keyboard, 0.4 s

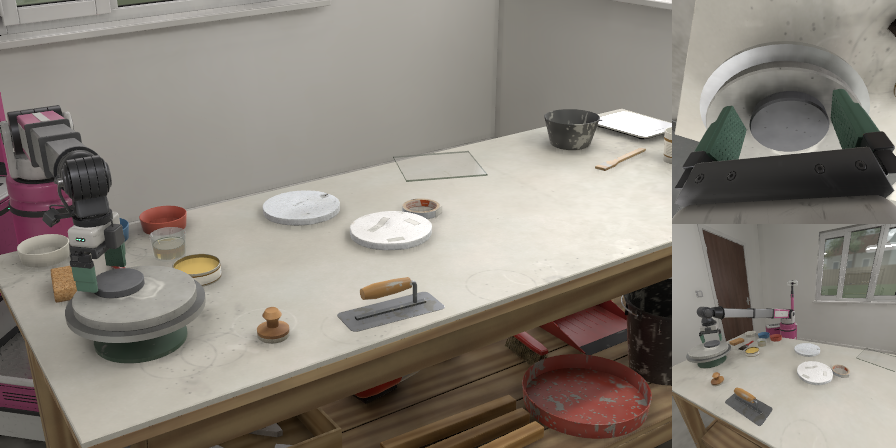R -455 696 1442, 0 100 1, 27 0 96, 94. Camera 822, -2 39 92, 100 4 0

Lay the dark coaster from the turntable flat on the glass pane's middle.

> f10 s1
